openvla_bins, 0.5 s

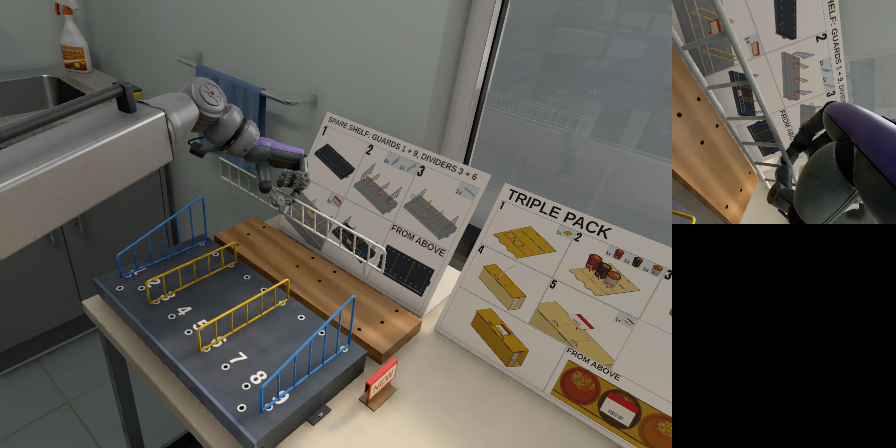R -72 -32 842, 35 93 12, 69 -34 64, 0, tips 18 39 104, 20 53 102, 7 32 70, -8 29 64, -17 31 57. Base. Camera 1474, 8 -85 -53

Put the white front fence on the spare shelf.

77 151 77 129 132 130 0 128 128 128 128 128 128 128 128 128 128 128 128 128 128 128 128 128 128
